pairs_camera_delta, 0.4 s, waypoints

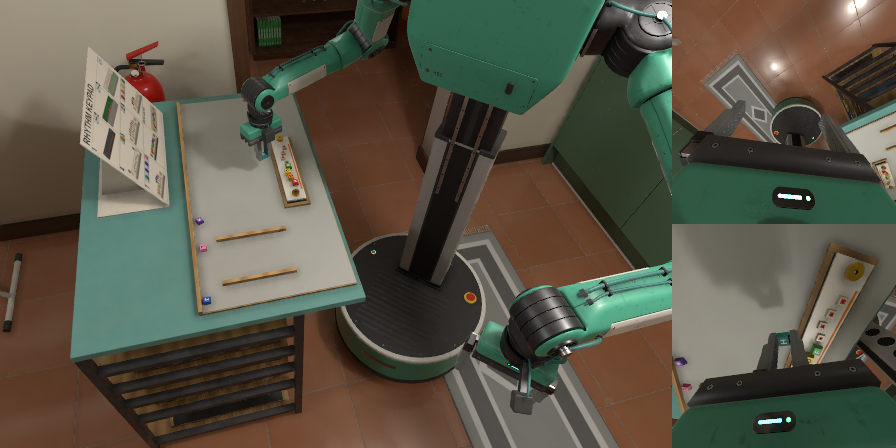R -214 -205 1408, -6 63 78, 76 -48 45, 18. L 263 257 792, -6 63 78, -87 -41 26, 110. Base. Camera 1063, 6 -63 -78

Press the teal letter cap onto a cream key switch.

R: position x=+63 y=-3 z=+20 rotation rx=-1.5 ry=+14.8 rz=+18.2 grip=-3 | L: position x=+1 y=+0 z=+0 | base forward=+0 left=+0 turn_left=+0.0
